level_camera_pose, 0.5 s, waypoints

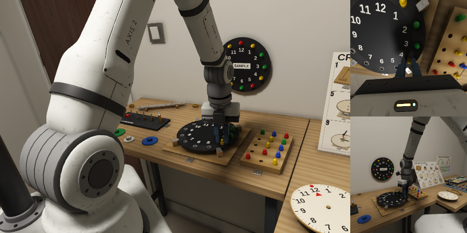R 96 425 685, -1 100 0, 95 1 -31, 16. Base. Camera 475, -6 43 90, 99 13 0
R524606421499600500595501469016 B500500500

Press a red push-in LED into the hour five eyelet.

R528600416500600500595500469020
